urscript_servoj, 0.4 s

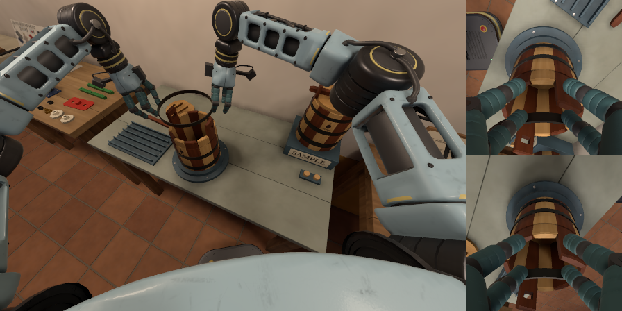R joints 102 15 -93 62 107 -86 -130, 568 -29 304, 1 20 -98, -100 4 0, 36, tips 18 -26 131, 19 26 131, -19 26 131, -19 -26 131. L joints 93 35 -77 67 -84 98 32, 578 193 305, -1 -20 -98, 100 -4 0, 35, tips 19 26 131, 19 -26 131, -19 -26 131, -19 26 131. Torso joints 705. Base. Head -9 55. Camera 127 -10 634, 56 -9 -82, -15 -99 0
servoj([1.7783, 0.2549, -1.6220, 1.0820, 1.8728, -1.5076, -2.2693]) # right
rq_move(172) # right
set_thumb([0.018, -0.026, 0.131]) # right
set_index([0.019, 0.026, 0.131]) # right
set_middle([-0.019, 0.026, 0.131]) # right
set_ring([-0.019, -0.026, 0.131]) # right
servoj([1.6159, 0.6030, -1.3450, 1.1618, -1.4595, 1.7132, 0.5522]) # left
rq_move(174) # left
set_thumb([0.019, 0.026, 0.131]) # left
set_index([0.019, -0.026, 0.131]) # left
set_middle([-0.019, -0.026, 0.131]) # left
set_ring([-0.019, 0.026, 0.131]) # left
set_torso([0.705])
set_base([0.000, 0.000, 0.0000])
set_head([-0.1490, 0.9603])

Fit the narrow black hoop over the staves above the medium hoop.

servoj([1.7253, 0.2803, -1.6345, 1.1367, 1.8394, -1.4503, -2.2587]) # right
rq_move(171) # right
set_middle([-0.019, 0.025, 0.131]) # right
set_ring([-0.019, -0.023, 0.131]) # right
servoj([1.5574, 0.6256, -1.3587, 1.2155, -1.4770, 1.6489, 0.5692]) # left
set_middle([-0.019, -0.023, 0.130]) # left
set_ring([-0.019, 0.025, 0.131]) # left
set_base([0.000, 0.000, 0.0002])
